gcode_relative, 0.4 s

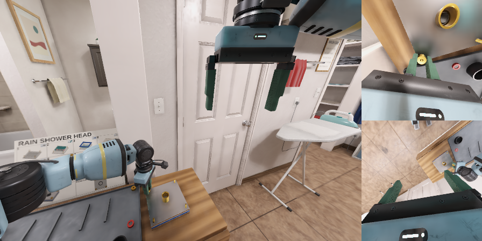R 419 -106 487, 0 0 -100, 0 100 0, 110. L 578 168 48, 0 0 -100, -99 12 0, 22. Base. Camera 181 3 543, 93 3 -36, 3 -100 0

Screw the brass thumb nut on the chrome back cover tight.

T2 G91 G1 X-0.4 Y0.0 Z0.0 A0.0 B0.0 C-45.6 S0.0
